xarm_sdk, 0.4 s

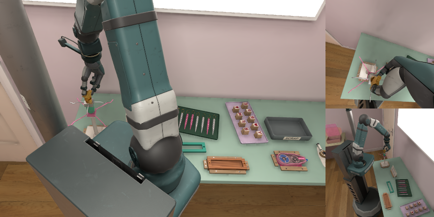R 186 401 283, -60 -7 -80, 79 10 -60, 16, tips 15 25 124, 15 68 125, 6 45 63. Base. Camera -183 -164 872, 58 37 -72, 59 -81 6
arm.set_servo_cartesian([186.5, 401.0, 283.4, -143.0, -0.1, 97.0])
arm.set_gripper_position(145)
arm.move_thumb(15.2, 25.3, 123.9)
arm.move_index(15.4, 68.4, 125.1)
arm.move_middle(6.4, 44.8, 62.7)
base.move(0.0, 0.0, 0.0)

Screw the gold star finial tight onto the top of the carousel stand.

arm.set_servo_cartesian([184.4, 395.6, 283.0, -143.0, -0.2, 50.4])
arm.set_gripper_position(9)
arm.move_thumb(19.4, 59.1, 110.2)
arm.move_index(20.9, 33.9, 110.3)
arm.move_middle(6.4, 44.9, 62.7)
base.move(0.1, 0.0, 0.0)
